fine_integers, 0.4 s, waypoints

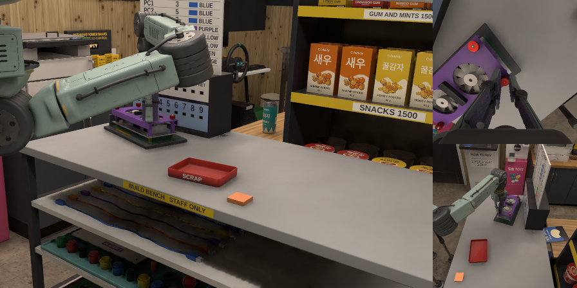R 685 155 92, 0 0 -100, -71 -70 0, 13. Base. Camera -123 -876 400, 69 66 -29, 70 -72 4
68511,15496,9223,-28965,12133,-54,1344,0,0,0

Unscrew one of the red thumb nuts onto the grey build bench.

68582,15481,9229,-31265,-2851,-50,835,5,0,-1
